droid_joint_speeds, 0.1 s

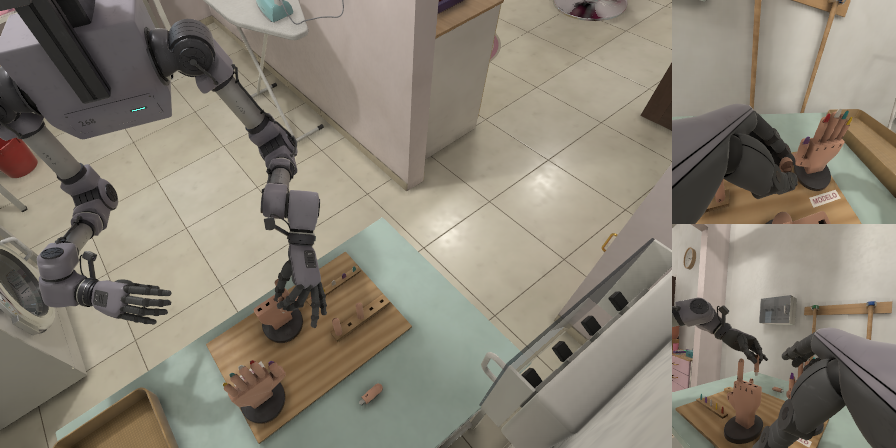R joints -1 -6 116 67 -75 -28, 435 -11 227, -2 79 -61, 67 46 58, 96, tips 15 -12 123, 26 105 124, 5 106 125, -16 106 122, -40 102 103. L joints 2 21 113 38 -59 43, 536 264 210, 23 -68 -70, -95 -32 0, 8, tips 14 -34 125, 21 -55 125, 5 -59 127, -19 -133 108, -44 -122 85. Torso joints 570. Base. Camera 1010 366 1082, -59 7 -80, 26 96 -11

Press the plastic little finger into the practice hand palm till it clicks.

[-0.01, -0.01, 0.00, 0.00, 0.00, 0.00, 0.00, 0.000, 0.000, 0.000, 0.000, 0.000, 0.000, 0.000, 0.000, 0.000, 0.000, 0.000, 0.000, 0.000, 0.000, 0.000, 0.08, -0.64, 0.19, -0.52, -0.39, -0.12, 1.00, 0.000, 0.000, 0.000, 0.000, 0.000, 0.000, 0.000, 0.000, 0.000, 0.000, 0.000, 0.000, 0.000, 0.000, 0.000, 0.000, 0.000, 0.000, 0.00]
